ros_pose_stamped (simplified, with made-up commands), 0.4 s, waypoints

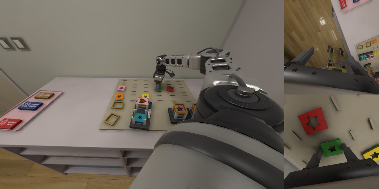R 379 -600 887, 0 -1 -100, -29 96 0, 65. L 481 206 1340, 0 0 -100, 0 -100 0, 110. Base. Head -50 40. Camera 95 -65 1313, 49 -59 -64, -77 -64 0
right_pose: {position: {x: 0.3794, y: -0.5997, z: 0.8872}, orientation: {x: 0.146, y: -0.989, z: 0.003, w: 0.003}}
right_gripper: {position: 0.0645}
left_pose: {position: {x: 0.4809, y: 0.2064, z: 1.3398}, orientation: {x: 1.000, y: 0.000, z: 0.000, w: 0.000}}
left_gripper: {position: 0.1100}
base: {forward: 0.0000, left: 0.0000, turn_left: 0.000}
head: {pan: -0.872, tilt: 0.700}

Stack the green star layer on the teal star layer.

right_pose: {position: {x: 0.3784, y: -0.5940, z: 0.8992}, orientation: {x: 0.168, y: -0.986, z: 0.003, w: 0.002}}
right_gripper: {position: 0.0573}
